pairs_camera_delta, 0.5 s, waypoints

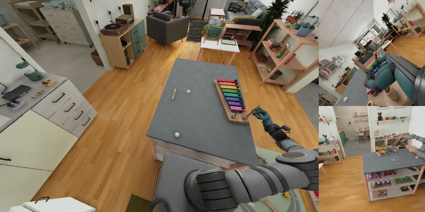R 577 25 657, -77 -53 35, 63 -59 50, 2, tips 17 28 91, 17 47 91, 5 37 53. Base. Head 15 52. Camera 663, 0 -60 -80

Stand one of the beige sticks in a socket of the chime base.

position x=+0 y=+11 z=+16 rotation rx=-0.2 ry=+0.0 rz=+0.0 grip=-2 thumb thumb_x=-1 thumb_y=+7 thumb_z=-4 index index_x=+1 index_y=-8 index_z=-5 middle middle_x=+0 middle_y=+0 middle_z=+0 | head pan=-0.1 tilt=+0.0
